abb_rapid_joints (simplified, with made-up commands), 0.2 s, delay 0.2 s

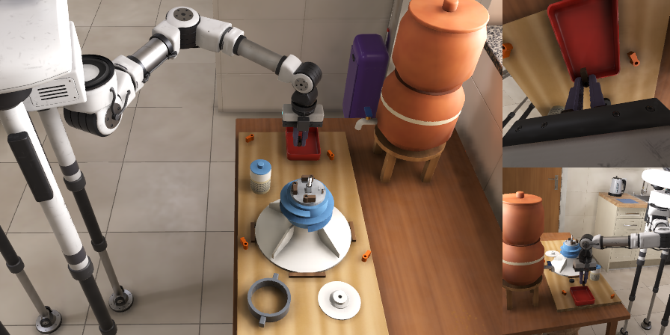R joints -49 96 100 95 85 80 -118, 774 25 85, -1 0 -100, 96 -29 -1, 12. Torso joints 623. Camera 326 -967 1078, 20 67 -72, 96 -29 1
MoveAbsJ [-49.3,95.7,100.3,95.0,84.6,79.6,-117.8], v10, fine, tool0;
g_MoveTo 12.0;
Set_torso [623.1];

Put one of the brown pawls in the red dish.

MoveAbsJ [-49.8,95.0,101.3,95.1,85.6,78.7,-117.5], v20, fine, tool0;
g_MoveTo 8.1;
